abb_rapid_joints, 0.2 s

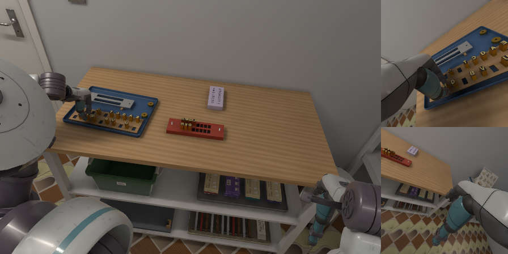R joints 15 65 63 123 81 -100 10, 469 -596 237, 0 0 -100, 100 0 0, 119, tips 21 -13 152, 30 130 154, 6 130 155. L joints 110 76 -81 133 48 -80 79, 630 331 44, 0 -1 -100, -95 -32 0, 2, tips 21 -42 154, 24 -75 155, 9 -55 93. Torso joints 305. Base. Camera 20 -418 831, 67 27 -69, 43 -90 6
T_ROB_R: MoveAbsJ [14.6,64.7,63.4,123.0,80.6,-100.0,10.0], vmax, fine, tool0;
T_ROB_R: g_MoveTo 119.0;
T_ROB_R: Set_thumb [21.3,-13.5,151.9];
T_ROB_R: Set_index [29.9,129.6,153.6];
T_ROB_R: Set_middle [5.7,130.3,154.5];
T_ROB_L: MoveAbsJ [110.3,75.7,-80.5,132.9,48.1,-80.3,79.2], vmax, fine, tool0;
T_ROB_L: g_MoveTo 2.4;
T_ROB_L: Set_thumb [21.4,-42.0,153.6];
T_ROB_L: Set_index [24.0,-75.1,155.3];
T_ROB_L: Set_middle [8.8,-54.5,93.2];
Set_torso [304.5];
Set_base [0.0,0.0,0.0];

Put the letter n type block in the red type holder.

T_ROB_R: Set_thumb [21.3,-13.4,152.0];
T_ROB_L: g_MoveTo 0.0;
T_ROB_L: Set_thumb [22.9,-58.7,147.5];
T_ROB_L: Set_index [26.5,-58.9,149.4];
T_ROB_L: Set_middle [8.8,-54.0,89.7];
Set_base [0.0,-0.1,0.0];
